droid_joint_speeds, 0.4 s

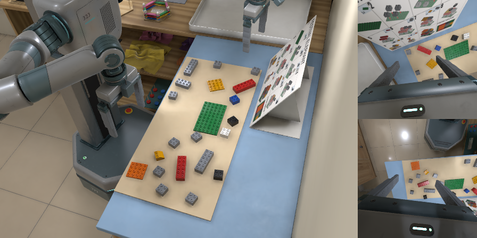R joints 119 57 -99 112 -70 98 -125, 521 -329 296, 0 0 -100, 0 100 0, 128. L joints 102 41 -90 87 98 -98 47, 666 272 236, 0 0 -100, 0 -100 0, 128. Torso joints 641. Camera 1118 -830 1142, -41 51 -76, 84 54 -8

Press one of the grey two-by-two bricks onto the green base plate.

[0.00, 0.00, 0.00, 0.00, 0.00, 0.00, 0.00, 0.00, 0.00, 0.00, 0.00, 0.00, 0.00, 0.00, 0.00, 0.00, 0.000]
